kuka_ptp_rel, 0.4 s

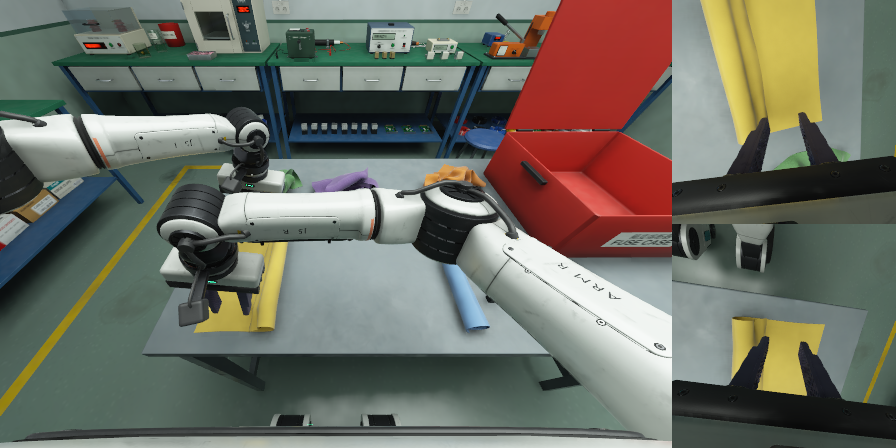R joints 77 -15 -87 82 -104 84 -84, 324 206 859, 0 19 -98, 0 98 19, 47. L joints 95 27 -107 78 -89 86 -130, 541 206 858, 0 19 -98, 0 98 19, 46. Torso joints 331. Base. Head 0 48. Camera 149 0 1298, 67 0 -74, 0 -100 0

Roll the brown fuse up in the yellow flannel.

R: PTP_REL {A1 -0.17, A2 -0.09, A3 0.05, A4 -0.15, A5 -0.25, A6 -0.67, A7 -0.05}
L: PTP_REL {A1 0.11, A2 -0.21, A3 -0.40, A4 -0.12, A5 -0.41, A6 0.49, A7 0.10}
